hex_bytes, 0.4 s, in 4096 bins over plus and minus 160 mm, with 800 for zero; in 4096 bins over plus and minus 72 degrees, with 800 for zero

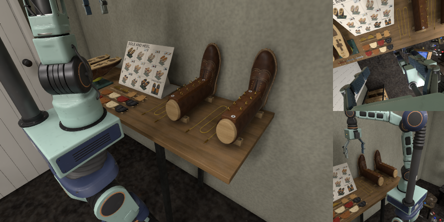R -308 54 905, 0 100 -4, 73 -3 -68, 127. Base. Camera 534, -4 54 84, 100 8 0

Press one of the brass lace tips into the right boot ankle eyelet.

838C62A3E7E778C78D846800800800
